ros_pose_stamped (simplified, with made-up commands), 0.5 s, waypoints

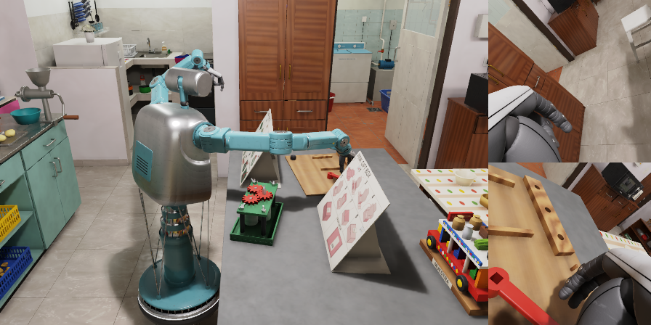R 630 -541 72, 0 0 -100, 100 9 0, 33, tips 15 23 124, 23 72 126, 6 72 125. L 491 335 314, 0 -1 -100, -100 0 0, 42, tips 15 -8 124, 15 -86 126, 6 -44 74. Base. Camera -732 -1565 854, 55 73 -41, 80 -60 -1
right_pose: {position: {x: 0.6300, y: -0.5405, z: 0.0718}, orientation: {x: 0.676, y: 0.737, z: 0.000, w: 0.000}}
right_gripper: {position: 0.0331}
right_thumb: {thumb_x: 0.0151, thumb_y: 0.0235, thumb_z: 0.1244}
right_index: {index_x: 0.0235, index_y: 0.0716, index_z: 0.1257}
right_middle: {middle_x: 0.0062, middle_y: 0.0715, middle_z: 0.1254}
left_pose: {position: {x: 0.4912, y: 0.3351, z: 0.3141}, orientation: {x: 0.707, y: -0.707, z: 0.003, w: 0.004}}
left_gripper: {position: 0.0416}
left_thumb: {thumb_x: 0.0153, thumb_y: -0.0081, thumb_z: 0.1242}
left_index: {index_x: 0.0153, index_y: -0.0859, index_z: 0.1255}
left_middle: {middle_x: 0.0064, middle_y: -0.0436, middle_z: 0.0743}
base: {forward: 0.0000, left: 0.0000, turn_left: 0.000}

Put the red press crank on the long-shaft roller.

right_pose: {position: {x: 0.6304, y: -0.5404, z: 0.0360}, orientation: {x: 0.676, y: 0.737, z: 0.000, w: 0.000}}
right_gripper: {position: 0.0339}
right_thumb: {thumb_x: 0.0153, thumb_y: 0.0227, thumb_z: 0.1245}
right_index: {index_x: 0.0234, index_y: 0.0718, index_z: 0.1259}
right_middle: {middle_x: 0.0062, middle_y: 0.0716, middle_z: 0.1255}
left_pose: {position: {x: 0.4913, y: 0.3349, z: 0.3139}, orientation: {x: 0.707, y: -0.707, z: 0.003, w: 0.004}}
left_gripper: {position: 0.0415}
left_index: {index_x: 0.0154, index_y: -0.0865, index_z: 0.1255}
left_middle: {middle_x: 0.0064, middle_y: -0.0436, middle_z: 0.0744}
base: {forward: -0.0001, left: 0.0001, turn_left: 0.000}
